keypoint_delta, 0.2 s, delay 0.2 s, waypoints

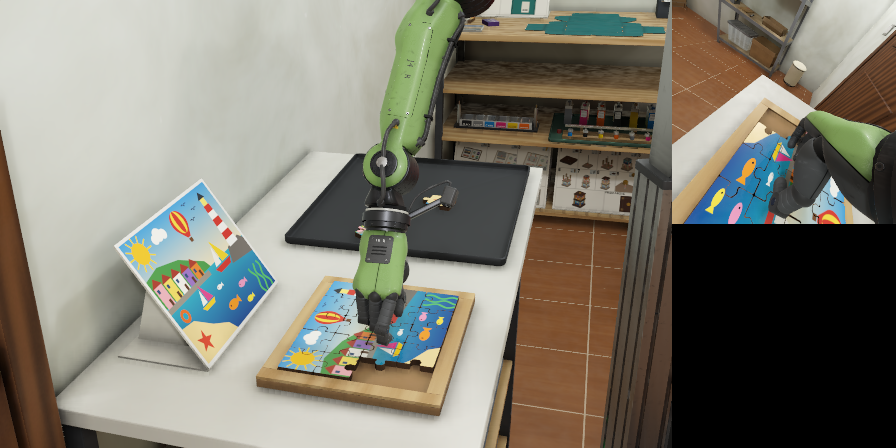R 61 584 956, 7 99 8, -30 10 -95, 30, tips 15 16 108, 16 79 108, 7 44 74, -10 40 66. Base. Camera 623, -1 40 91, 100 3 0

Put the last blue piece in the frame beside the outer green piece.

R501500501499500501497500492t500499500m500500500r500500499 B500500480
